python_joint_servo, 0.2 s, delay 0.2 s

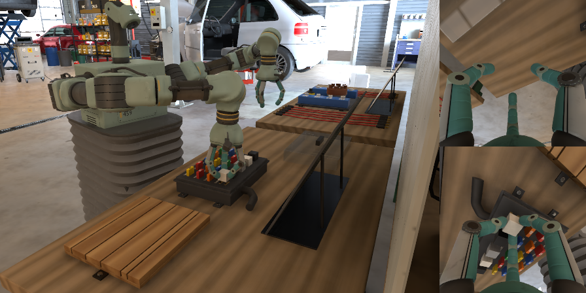R joints 100 9 -97 71 -113 110 12, 552 -18 944, -6 -2 -100, -97 -24 6, 25, tips 0 -19 145, 18 10 146, -19 11 146. L joints 131 78 -108 112 -125 136 -92, 360 441 1041, 0 0 -100, 24 -97 0, 71, tips 0 43 146, 37 -22 146, -37 -22 146. Torso joints 304. Base. Camera 1135 -645 1334, -65 68 -34, 72 69 -1
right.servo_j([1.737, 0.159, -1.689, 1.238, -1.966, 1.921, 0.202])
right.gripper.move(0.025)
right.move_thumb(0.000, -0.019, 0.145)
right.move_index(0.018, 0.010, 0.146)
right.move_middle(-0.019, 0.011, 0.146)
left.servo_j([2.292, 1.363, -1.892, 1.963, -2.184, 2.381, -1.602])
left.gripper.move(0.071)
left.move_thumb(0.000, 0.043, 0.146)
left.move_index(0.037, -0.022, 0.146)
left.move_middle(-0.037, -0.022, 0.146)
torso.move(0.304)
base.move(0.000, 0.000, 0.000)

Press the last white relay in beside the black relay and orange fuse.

right.servo_j([1.714, 0.158, -1.692, 1.239, -1.975, 1.901, 0.214])
right.gripper.move(0.010)
right.move_thumb(0.000, 0.001, 0.134)
right.move_index(-0.016, -0.004, 0.121)
right.move_middle(0.015, -0.004, 0.122)
left.servo_j([2.289, 1.361, -1.892, 1.960, -2.183, 2.378, -1.602])
left.move_index(0.038, -0.022, 0.146)
left.move_middle(-0.038, -0.022, 0.146)
